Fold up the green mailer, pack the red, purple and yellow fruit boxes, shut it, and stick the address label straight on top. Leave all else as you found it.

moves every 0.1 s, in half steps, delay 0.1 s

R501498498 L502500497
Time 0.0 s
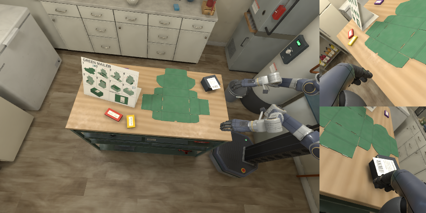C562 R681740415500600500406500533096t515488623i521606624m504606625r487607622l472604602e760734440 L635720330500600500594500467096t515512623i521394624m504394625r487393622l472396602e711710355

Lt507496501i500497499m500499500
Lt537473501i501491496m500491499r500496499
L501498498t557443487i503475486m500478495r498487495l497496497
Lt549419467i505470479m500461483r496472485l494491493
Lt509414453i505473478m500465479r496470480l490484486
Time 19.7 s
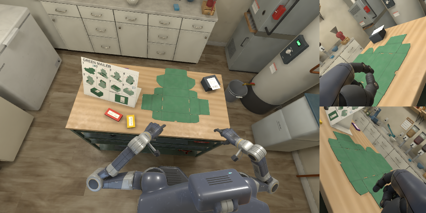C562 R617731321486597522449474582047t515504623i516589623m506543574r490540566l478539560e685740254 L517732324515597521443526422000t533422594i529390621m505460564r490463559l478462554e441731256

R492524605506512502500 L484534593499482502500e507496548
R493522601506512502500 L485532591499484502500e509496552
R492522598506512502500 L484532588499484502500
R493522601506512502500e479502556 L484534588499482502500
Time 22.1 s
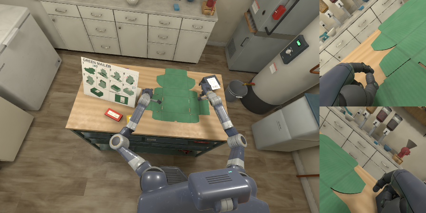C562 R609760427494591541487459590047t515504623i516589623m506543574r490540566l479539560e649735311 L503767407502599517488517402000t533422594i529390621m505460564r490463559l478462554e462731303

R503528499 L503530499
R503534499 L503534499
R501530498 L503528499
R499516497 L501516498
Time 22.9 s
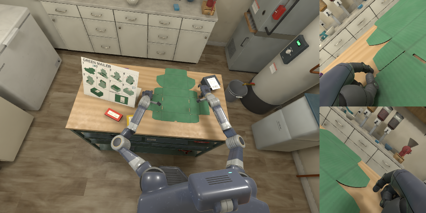C562 R609766427494591541487459590045t514506623i516589623m506543574r490540566l479539560e647738310 L503775407502598517488517402000t533422594i529389621m505460564r490463559l478462554e464735302

R498508496 L502502497
R493508493t500496500 L506502492
R487508487500498500500 L509500487497502501500i500503501
R484508484500496500500t502494500 L513500484497504501500e497494501
R485508483500496500500t503493500 L512500482497506501500
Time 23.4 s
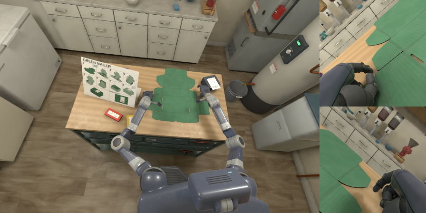C562 R608766426494591541486459590043t512508623i516589623m506543574r490540566l479539560e648739310 L504775406503599517488517402000t533422594i528388621m505460564r490463559l478462554e463736302

R492508476498496499500t504492500 L509500475497506501500i501504501
R502508468497496501500t504492499 L507500468496506502500i501504501
R508508462497496501500t503491499 L506500466496506502500i501505501
R509508458497496501500t504490499 L507500461496508502500i501505502
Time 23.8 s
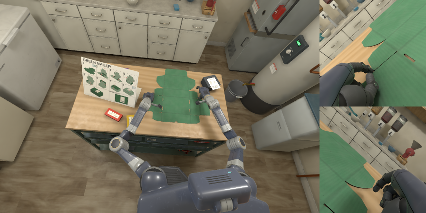C562 R606766421493591540483460590043t514508623i516589623m506543574r490540566l479539560e650741308 L506775401503599516484516403000t533422594i528389621m505460564r490463559l478462554e461736300

R511508447496494499500e533514469 L510498449494510501500i501505502
R513508437496492499500t502491500e539516463 L512498438494512501500i501505502
R513508430496492499500e538520458 L513500434494514501500
R515508428494492498500 L512500431492516502500
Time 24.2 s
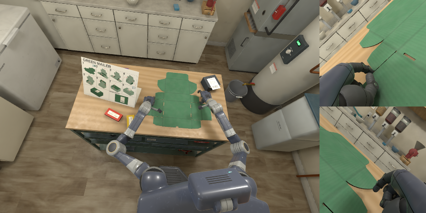C562 R608766411491592538479461590046t516505623i516589623m506543574r490540566l479539560e658744301 L507774391503599514478514404000t533422594i528390621m505460564r490463559l478462554e457737294

R515510428494492498500t502493499 L514498432492516502500i502504502e478496471
R513510430494492498500t501494499 L513500434493514503500e478494471
R513510430494490498500t501495499 L513500434493514503500
R513508430494490501500 L512500431493516503500i502504501
